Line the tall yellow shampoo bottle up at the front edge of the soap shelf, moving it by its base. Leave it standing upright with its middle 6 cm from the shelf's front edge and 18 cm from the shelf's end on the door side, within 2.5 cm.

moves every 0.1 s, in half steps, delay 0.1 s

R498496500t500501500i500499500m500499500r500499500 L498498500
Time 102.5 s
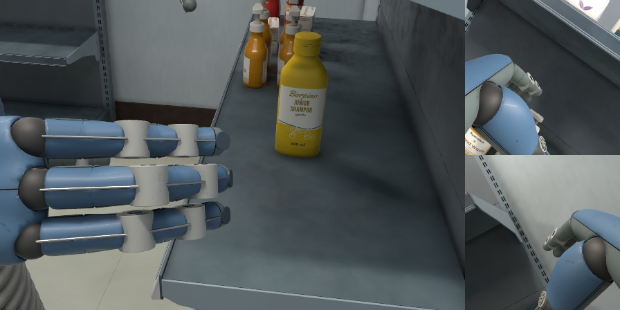C530 R480563354573529562568459439154t526483696i537667699m507668700r478668694e362493265 L497562526560525424420525446154t526517696i537333699m507332700r478331694e429458584

R506498502500500502500t500509502i500491501m500491500r500491500
R522502508500502506500t500511502i500488501m500488500r500488500
R544510519498502514500t500516501i500486501m500488500r500488500
R567520535496504522500t500512500i500488500m500488500r500488500
R579526556493506526500t500509500i500489500m500488500r500488500 L498496502
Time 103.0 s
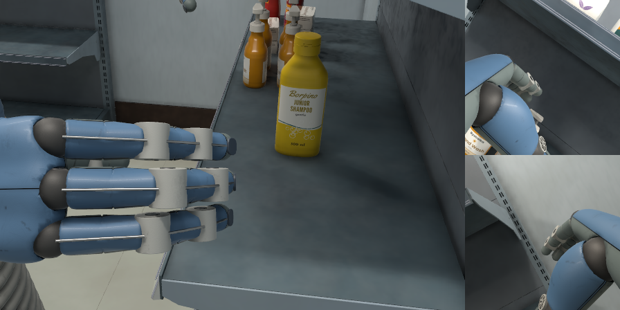C530 R484564355572532561569462439130t527498699i537652700m507655700r478655694e365492266 L497562525560525424420525446154t526517696i537333699m507332700r478331694e429459584

R582530578493506530500t500511500i500489500m500488500r500488500e665440572
R572530596491508532500t500511500i500488500m500488500r500488500e674436592
R558530609493512532500t500510500i500489500m500488500r500488500e682434614
R542528615491514530500t500509500i500496500m500490500r500495500
R528528619493520530500t500502500i500496500m500495500r500495500
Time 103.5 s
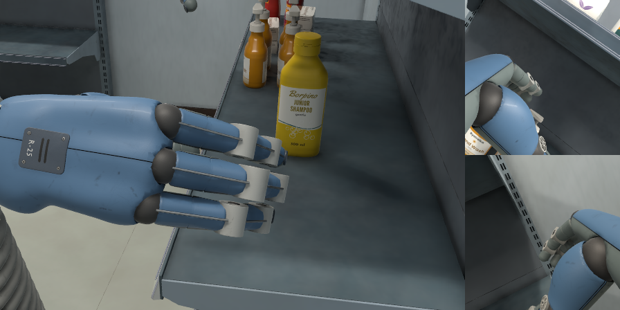C530 R499571370567549556572475436096t527513698i537634700m507635700r478636694e394481279 L497562526560525424420525445154t526517696i537333699m507332700r478331694e429458584

R518526616493526528500t500502500m500497500r500497500
R510524616493530528500t500502500m500499500
R504522616493534526500
R500520616495536526500i500498500m500499500
R494520614497538526500t500507500i500495500m500497500
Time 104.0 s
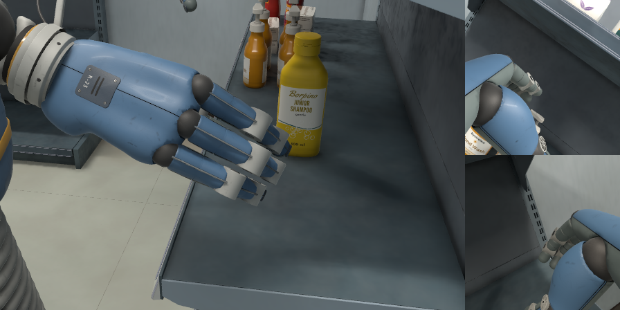C530 R503577392566564540561485422088t527518698i537631700m507631700r478632694e426471311 L497562526560525424420525445154t526517696i537333699m507332700r478331694e429458584

R492518610499540524500t500502500i500498500m500499500
R490518606499540524500t500499500i500502500m500501500e573522654
R492516606501540524500t500497500i500503500e561528643
R492516604501538524500m500501500e553540633
R494516604503538524500
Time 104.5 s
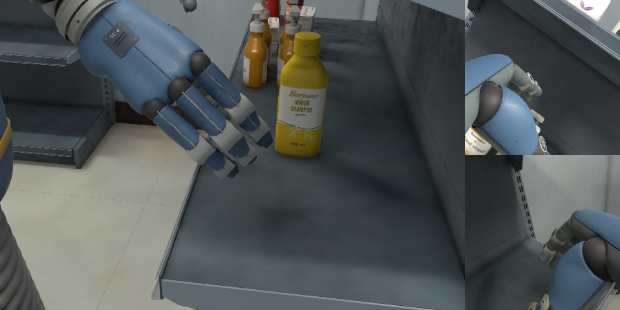C530 R502582413562576520537493407086t526519698i537631700m507631700r478632694e444472345 L497562526560525424420525445154t526517696i537333699m507332700r478331694e429458584

R494516604504538522500
R494520608506538520500e527538637
R494522612506536514500e519540642
R492522610504530508500
R492520602504522504500
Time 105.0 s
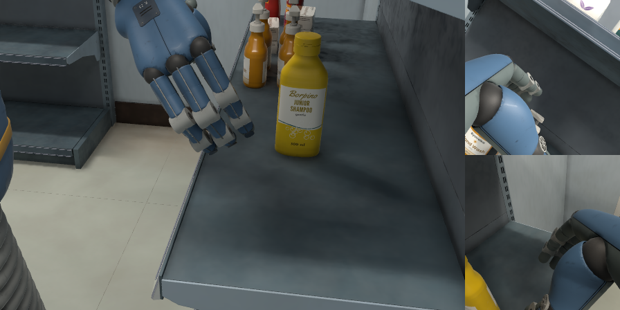C530 R501587434554584504510499400086t527519698i537631700m507631700r478632694e451479372 L497562526560525424420525445154t526517696i537333699m507332700r478331694e429458584

R494516582502514500500
R499512560504508498500
R499508536
hold
hold
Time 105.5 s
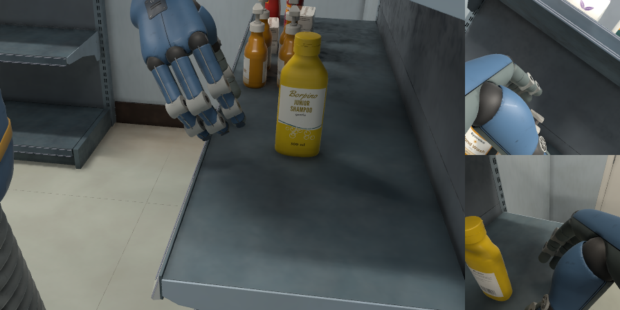C530 R500591448553585499499499400086t527519698i537631700m507631700r478632694e452486392 L497562526560525424420525446154t526517696i537333699m507332700r478331694e429458583

hold
hold
hold
hold
hold
R496494496
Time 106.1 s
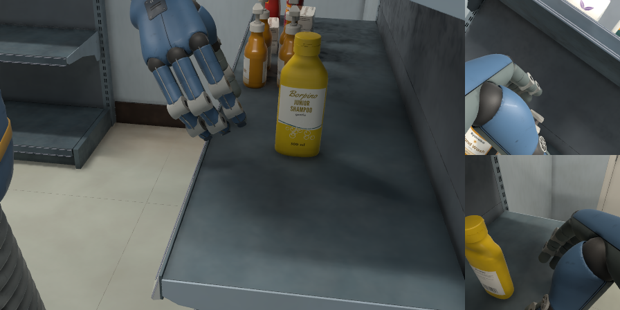C530 R500591448553585500500500400086t527519698i537631700m507631700r478632694e452486391 L497562526560525424420525446154t526517696i537333699m507332700r478331694e429458583

hold
hold
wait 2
R508504498t500505500i500495500m500495500r500495500
R520512496
R538524497i500495500m500495500r500495500
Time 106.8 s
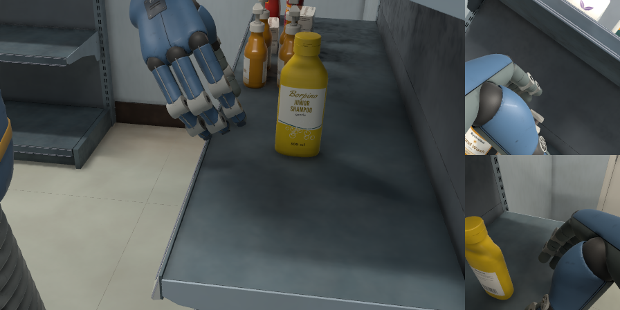C530 R500590448553585500500500400085t527519698i537630700m507630700r478631694e452486391 L497562526560525424420525446154t526517696i537333699m507332700r478331694e429458583

R552534497500502500500t500504500i500495500m500495500r500495500
R564538497m500495500r500495500
R572536496t500504500i500497500
R576528496t500502500i500498500m500499500
R578524496t500507499i500495499m500498499
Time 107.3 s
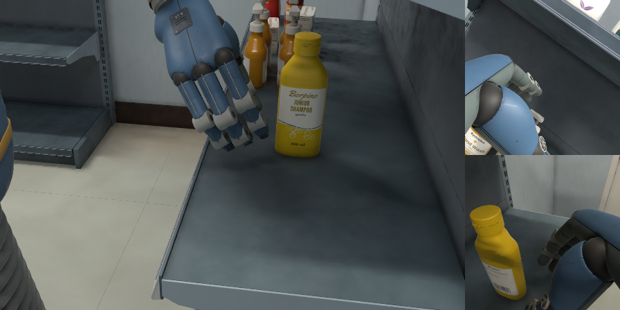C530 R511597448552585499499500400070t527526698i537622700m507622700r478623694e454492393 L497562526560525424420525446154t526517696i537333699m507332700r478331694e429458583

R574516496t500501500i501500500m500501500
R566510497t500503500i500496500m500496500r500496500
R552506497i500499500m500499500r500495500
R536502497t500508499i500495500m500498500
R520498498t500502500i500499500
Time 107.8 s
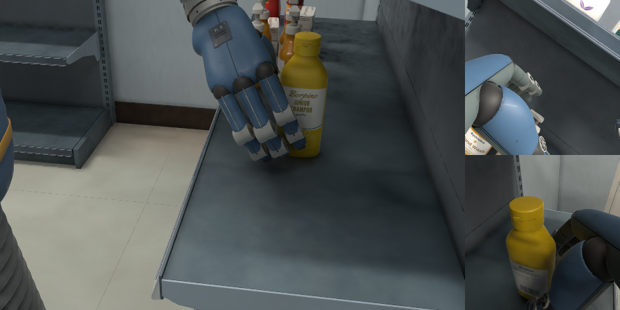C530 R526602448552585499499499400063t527530698i537618700m507619699r478620694e454497395 L497562526560525424420525446154t526517696i537333699m507332700r478331694e429458583

R508498498t500508499i500495500m500497500
R502496498500500498500t499499500i500501500
Rt500503500i500498500m500499500r500494500
Ri500497500m500497500r500496500
Rt500503500i500495500m500496500r500495500
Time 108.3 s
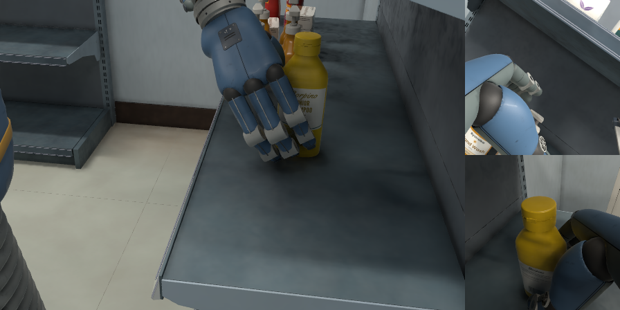C530 R529602448553585499499500400055t527535698i537616700m507617699r478617694e455498396 L497562526560525424420525446154t526517696i537333699m507332700r478331694e429458583

Rt500503500i500495500m500496500r500495500
Rt500503500i500495500m500496500r500495500
Rt500503500i500495500m500496500r500495500
Rt499503500i500495500m500496500r500495500
Rt499499500i500501500m500496500r500495500
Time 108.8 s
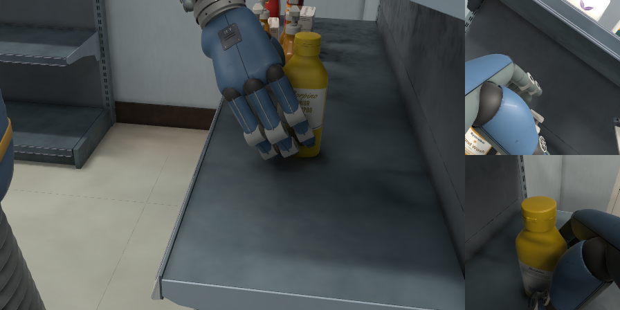C530 R529602448553585499499500400045t527539698i537609700m507612699r478609694e454498396 L497562526560525424420525446154t526517696i537333699m507332700r478331694e429458583

Ri500501500m500496500r500495500
Rm500496500r500495500
Rm500496500r500495500
Rm500496500r500495500
Rt500505500i500497500m499500500r500501500
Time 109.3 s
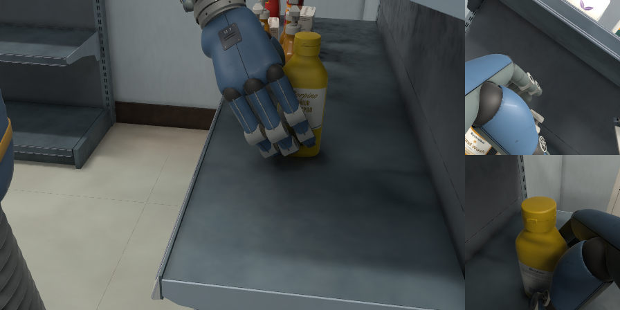C530 R529602448553585499499500400043t526538698i537608700m507605699r478600694e455498396 L497562526560525424420525446154t526517696i537333699m507332700r478331694e429458583

Rt501512498i500493499m500499499
Rt502519496i500490497m500497498
Rt501518496i500491497m500495498
Rt501518496i499489497m500493498r500499500
R496488498
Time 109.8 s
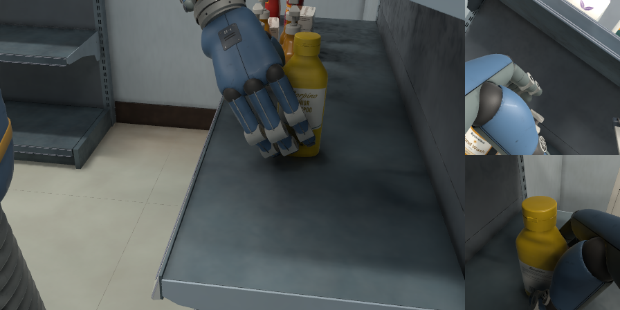C530 R529602448553585499499500400037t526542697i537606699m507605699r478601694e455498396 L497562526560525424420525446154t526517696i537333699m507332700r478331694e429458583

R496480498
R496474498
R498472498
R498478498
R498484498
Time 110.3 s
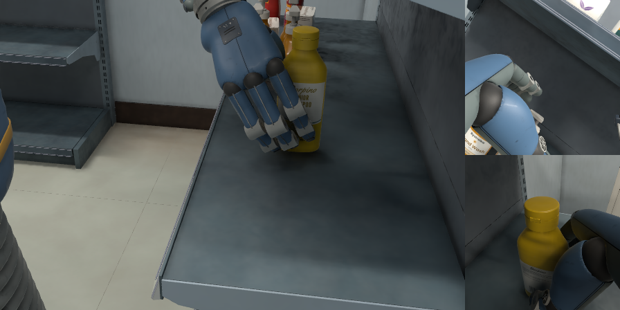C530 R529599448553585499499500400037t526542698i536606699m507604699r478600694e454496395 L497562526560525424420525446154t526517696i537333699m507332700r478331694e429458583

hold
hold
hold
R488494490
R480494478
R467494457
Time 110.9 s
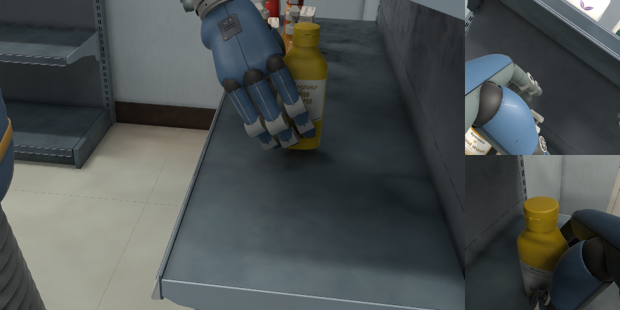C530 R528598447553585499499500400037t526542698i536606699m507604699r478600694e454496395 L497562526560525424420525446154t526517696i537333699m507332700r478331694e429458583

R455494441
R442494423
R432494411e504478422
R426494402
R422496398
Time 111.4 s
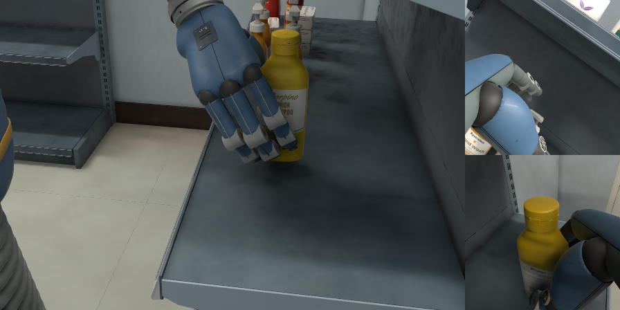C530 R519598434554584500500500400037t526542698i536606699m507604699r478600694e454490384 L497562526560525424420525446154t526517696i537333699m507332700r478331694e429458583

R426496402
R430496409
R438496419
R445500429
R457506443
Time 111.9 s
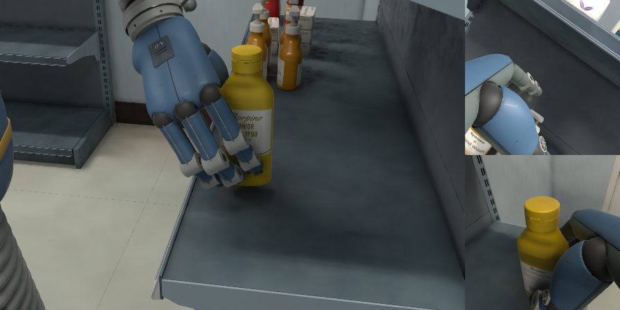C530 R505598416554584501500501400037t526542698i536606699m507604699r478600694e453484366 L497562526560525424420525446154t526517696i537333699m507332700r478331694e429458584

R465514455
R477520469
R484520482
R492514490
hold
